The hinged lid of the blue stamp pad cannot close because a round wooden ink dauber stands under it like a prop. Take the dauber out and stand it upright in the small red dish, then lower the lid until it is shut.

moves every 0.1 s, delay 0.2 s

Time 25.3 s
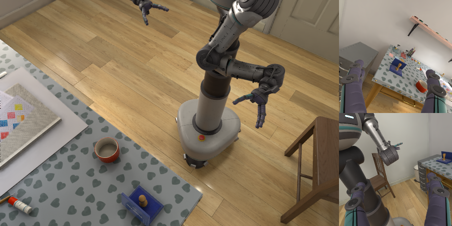C556 R489649466560507420421516441083t500450596i508549597m492549597e492604522 L560652352439507421427457552083t500550596i508451597m492451597e539655415

hold
L496498497500500499500t500496500i500504500m500504500
L489496493501500497500t500493500i500507500m500507500
L479493488502500494500t500490500i500510500m500510500
L470491484503501491500t500489500i500511500m500511500
L463489480503501489500t500491500i500511500m500511500
L459487477503501488500t500493500i500510500m500510500
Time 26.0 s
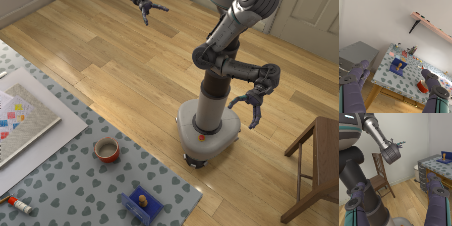C556 R489650466560507420421516441083t500450596i508549597m492549597e492604522 L553650348440513421424461552071t500542596i508459597m492459597e535653415

L457485475503502488500t500495500i500504500m500504500
L457485475504502488500i500500499m500500499
L457486475504502488500t500491500i500510499m500510499
L456486475504502488500t500504500i500501500m500501500
L456486475504502487500t500502499i500501500m500501500
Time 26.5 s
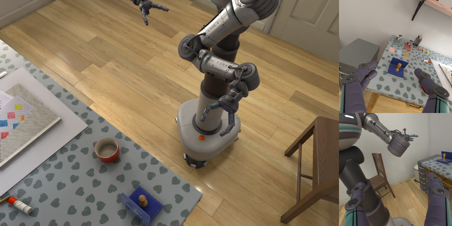C556 R489650466560507420421516441083t500450596i508549597m492549597e492604522 L530643335442531424418475552052t500532596i508469597m492469597e523644411

L457486476504503487500t500500499i500500501m500500501
L457485476504504488500i500499500m500499500
L457486475504504488500t500498500i500499500m500499500
L460487477504503488500
L465488480503503490500
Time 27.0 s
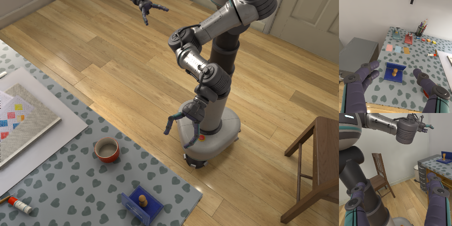C556 R489650466560507420421516441083t500450596i508549597m492549597e492604522 L505635321448550431417490556047t500530596i508472597m492472597e514632403

L472491484503503493500
L479494488503502495500
L488496493501501497500
L496498498500501499500
hold
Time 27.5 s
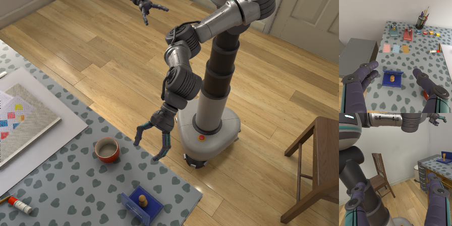C556 R489650466560507420421516441083t500450596i508549597m492549597e492604522 L489630311453561436419500559048t500530596i508471597m492471597e512620392

L500500500500500500500
hold
hold
R501501500 L501501500
R501505500e500505500 L501505500e499504500
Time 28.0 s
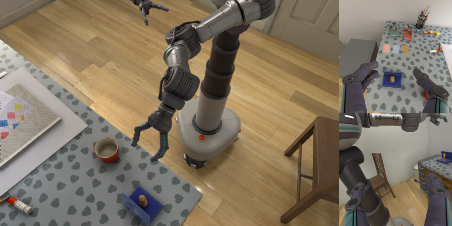C556 R489650466560507420421516441083t500450596i508549597m492549597e492604522 L489630311453561437420500560048t500530596i508471597m492471597e512620392

R500510500e500510500 L500510500e499510500
R500514500e500515501 L500515501e500515500
R500519500e500519500 L500519500e500518500
R500523500e500523499 L500523500e500522500
R500525500e500525499 L500525500e501524500
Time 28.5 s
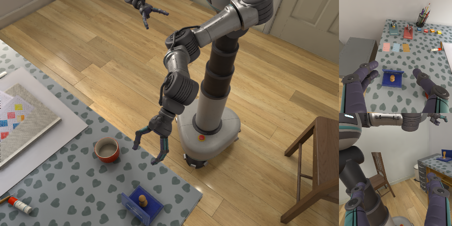C556 R489655466560507420421516441083t500450596i508549597m492549597e492609522 L489636311453561436420500560048t500530596i508471597m492471597e512624392

R500522500e500522499 L500522500e501522500
R500520500e500520500 L501520500e500519500
R500520500e500520500 L501520500e500519500
R500519501e500518500 L500518500e500519500
R501519500e500519500 L500519500e500519500
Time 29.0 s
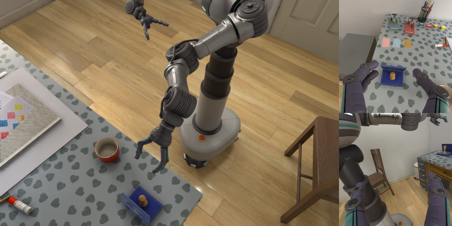C556 R489669466560507420421516441083t500450596i508549597m492549597e492624521 L489650311453561437420500560048t500530596i508471597m492471597e512639392

R501518500e500519500 L501519500e500519500
R500518500e500518500 L500518501e500519500
R500517500e500518500 L500517501e500518500
R500516500e500516501 L500515500e500516500
R500516500e500516500 L500516500e500516499
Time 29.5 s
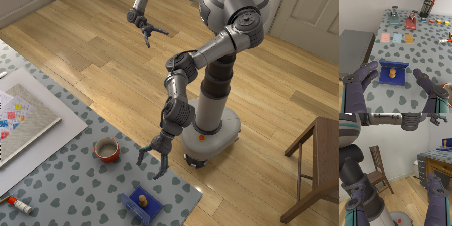C556 R489679466560507420421516441083t500450596i508549597m492549597e492632521 L489660311453561437420500560048t500530596i508471597m492471597e512647392

R500517500e500517500 L501517500e500517500
R500517500e500517500 L501517500e500517500
R500516500e500516501 L500516500e500517500
R500517500e500517501 L500517500e500518500
R501518500e500518500 L500517500e500518500
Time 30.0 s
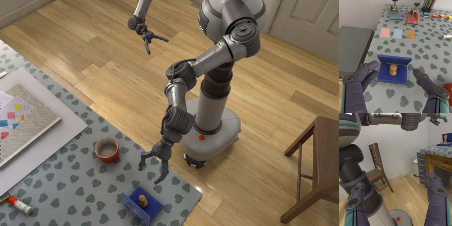C556 R489688466560507420421516441083t500450596i508549597m492549597e492642521 L489669311453561437420500560048t500530596i508471597m492471597e512657392

R501517500e500517500 L500517500e500517500
R500517500e500517500 L500517500e500517500
R500517501e500518500 L501518500e500518500
R500517500e500517500 L501517500e500518500
R500516500e500516501 L500515500e499517500
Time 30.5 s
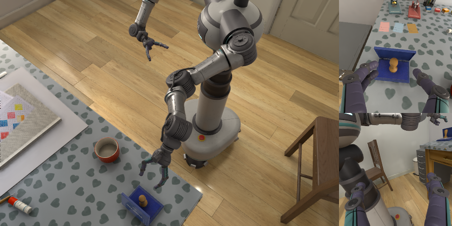C556 R489698466560507420421516441083t500450596i508549597m492549597e492651521 L489679311453561437420500560048t500530596i508471597m492471597e512667392

R500512500e500514502 L500512500e499515499
R500507500e500508502 L500507500e499510499
hold
hold
hold
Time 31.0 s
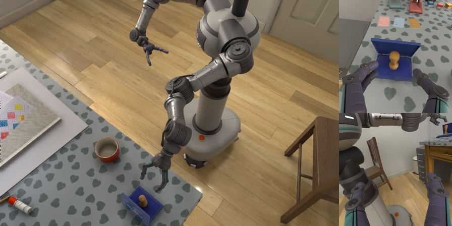C556 R489704466560507420421516441083t500450596i508549597m492549597e492659522 L489685311453561437420500560048t500530596i508471597m492471597e512675392

hold
hold
L497505495t500498500i500502500m500502500
L492511490t500495500i500505500m500505500
L489515486
L488516483t500495500i500505500m500505500
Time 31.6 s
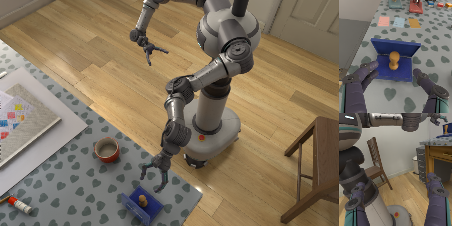C556 R489704466560507420421516441083t500450596i508549597m492549597e492659522 L488686310453561437420500560048t500530596i508471597m492471597e512675391

L490513486t500495500i500504500m500504500
L493509490t500481495i500515497m500515497
L496505495t500499500i500501500m500501500
hold
hold
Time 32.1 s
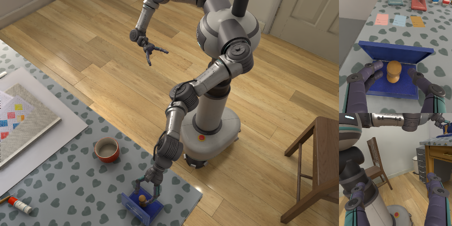C556 R489704466560507420421516441083t500450596i508549597m492549597e492659522 L483693303453561437420500560029t500520595i508479596m492479596e516675384

hold
Lt500498500i500502500m500502500
Lt500495500i500505500m500505500
hold
Lt500495500i500505500m500505500
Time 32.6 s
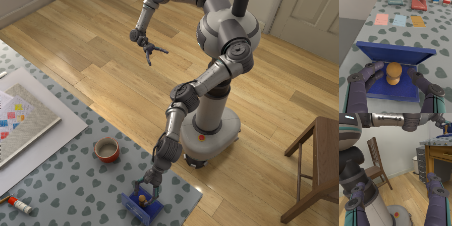C556 R489704466560507420421516441083t500450596i508549597m492549597e492659522 L482694303453561437420500560032t500522596i508479597m492479597e516675383

Lt500495500i500505500m500505500
Lt500495500i500505500m500505500
Lt500495500i500505500m500505500
Lt500500501i500505500m500505500
Lt500496499i500503499m500503499
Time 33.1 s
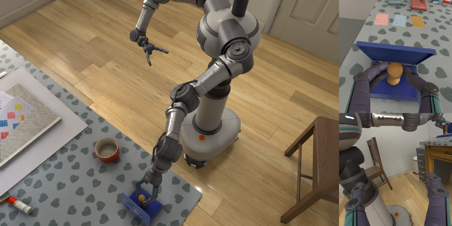C556 R489704466560507420421516441083t500450596i508549597m492549597e492659522 L482694303453561437420500560018t500515596i508486597m492485597e516675383

Lt500490496i500506497m500506497
Lt500484493i500509496m500509496
Lm500510496
L501498500i500510497m500511497
L502491501m500511496
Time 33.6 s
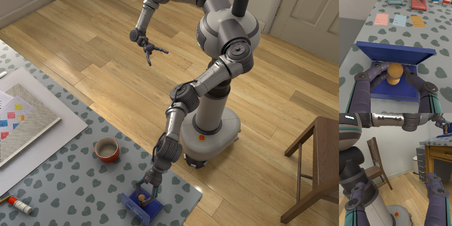C556 R489704466560507420421516441083t500450596i508549597m492549597e492659522 L482694303453561437420500560015t500513596i508487596m492487597e516675383

L502482504
L499474510500501500500
L495471515500502500500
L487478523500503500500
L479487530500505500500
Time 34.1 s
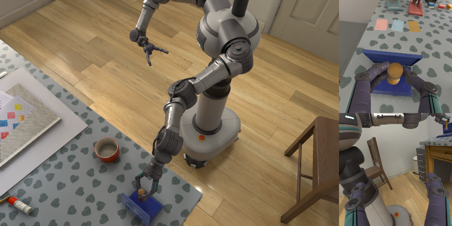C556 R489704466560507420421516441083t500450596i508549597m492549597e492659522 L482685306452561437420500560015t500513596i508487597m492487597e514672385

L474494534500506500500
L470498536500506500500
L469500537500507500500
L469500537500507500500
L470500537501506500500
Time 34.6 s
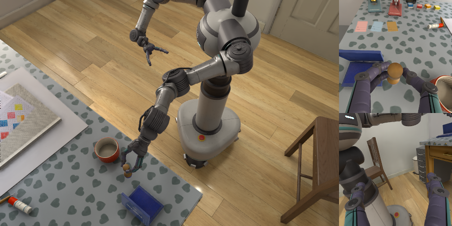C556 R489704466560507420421516441083t500450596i508549597m492549597e492659522 L468680323446561442427500568015t500513596i508487597m492487597e508670397

L470500537500507500500
L472500534500507500500
L475502530500505500500
L482506522500503500500
L490509513500503500500
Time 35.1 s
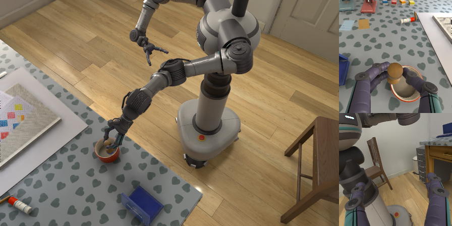C556 R489704466560507420421516441083t500450596i508549597m492549597e492659522 L452680343440562450436500577015t500513596i508487597m492487597e506670409

L496506505
L499502501
hold
hold
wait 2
L500508500
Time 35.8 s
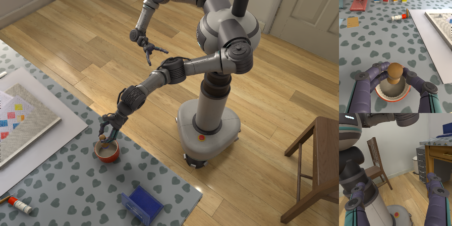C556 R489704466560507420421516441083t500450596i508549597m492549597e492659522 L448683348438562452439500579015t500513596i508487597m492487597e506670413

L500517499501500499500
L501522499502500499500
L501523499502500499500
L500519500
L500512500
